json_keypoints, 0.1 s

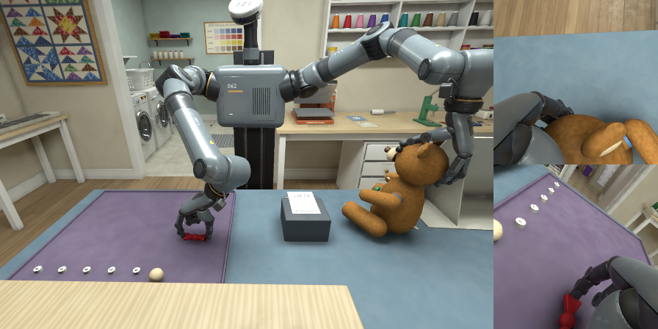R 598 -102 22, 1 0 -100, -12 -99 0, 32, tips 15 17 123, 27 85 124, 6 45 64, -13 42 57. L 512 472 218, -41 -44 -80, -53 -59 60, 96, tips 17 15 121, 29 -104 123, 6 -107 123, -17 -97 121. Base. Camera 1102 101 469, -90 -11 -42, -11 99 -2
{"right": {"points": [597.1, -102.0, 142.2, 600.9, -76.0, 22.3, 594.7, -127.3, 22.1], "thumb": [14.5, 16.6, 123.4], "index": [27.0, 84.8, 124.2], "middle": [5.6, 44.9, 63.6], "ring": [-13.5, 42.0, 56.8]}, "left": {"points": [561.0, 525.6, 313.7, 480.9, 438.0, 253.0, 542.9, 506.7, 183.0], "thumb": [17.4, 15.2, 120.9], "index": [28.9, -103.8, 123.0], "middle": [5.6, -106.5, 123.3], "ring": [-17.1, -97.0, 120.8]}, "base": [0.0, 0.0, 0.000]}

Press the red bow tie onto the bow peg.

{"right": {"points": [596.3, -92.0, 173.2, 598.5, -68.9, 54.1, 591.2, -104.4, 52.6], "thumb": [23.9, 61.7, 106.2], "index": [23.0, 33.3, 104.8], "middle": [5.6, 44.4, 64.2], "ring": [-13.2, 41.2, 57.2]}, "left": {"points": [561.1, 527.7, 302.8, 482.3, 442.0, 241.2, 539.6, 506.2, 174.7], "thumb": [18.4, -35.0, 121.8], "index": [25.4, -66.2, 124.9], "middle": [5.6, -80.8, 124.0], "ring": [-15.0, -89.6, 121.4]}}
